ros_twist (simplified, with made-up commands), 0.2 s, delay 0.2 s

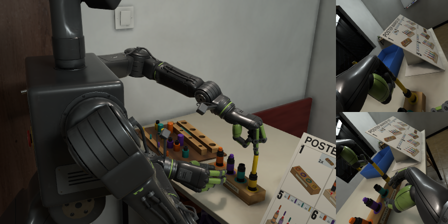R 440 87 846, 92 26 -28, 27 -96 -1, 32, tips 15 23 124, 23 70 126, 6 71 126, -10 40 66, -21 39 60. L 530 33 925, 19 -32 -93, -60 71 -37, 0, tips 21 -44 80, 17 -51 126, 6 -44 74, -10 -40 66, -23 -38 60. Base. Camera -63 -747 1405, 35 87 -36, 93 -37 2

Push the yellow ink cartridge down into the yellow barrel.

right_twist: {linear: {x: 0.000, y: 0.000, z: 0.000}, angular: {x: 0.00, y: 0.00, z: 0.00}}
right_gripper: {position: 0.032}
right_thumb: {thumb_x: 0.000, thumb_y: 0.000, thumb_z: 0.000}
right_index: {index_x: 0.000, index_y: 0.000, index_z: 0.000}
right_middle: {middle_x: 0.000, middle_y: 0.000, middle_z: 0.000}
right_ring: {ring_x: 0.000, ring_y: 0.000, ring_z: 0.000}
right_little: {little_x: 0.000, little_y: 0.000, little_z: 0.000}
left_twist: {linear: {x: 0.001, y: -0.001, z: -0.004}, angular: {x: 0.00, y: 0.00, z: 0.00}}
left_gripper: {position: 0.000}
left_thumb: {thumb_x: 0.000, thumb_y: 0.000, thumb_z: 0.000}
left_index: {index_x: 0.000, index_y: 0.000, index_z: 0.000}
left_middle: {middle_x: 0.000, middle_y: 0.000, middle_z: 0.000}
left_ring: {ring_x: 0.000, ring_y: 0.000, ring_z: 0.000}
left_little: {little_x: 0.000, little_y: 0.000, little_z: 0.000}
cmd_vel: {linear: {x: 0.000, y: 0.000}, angular: {z: 0.00}}
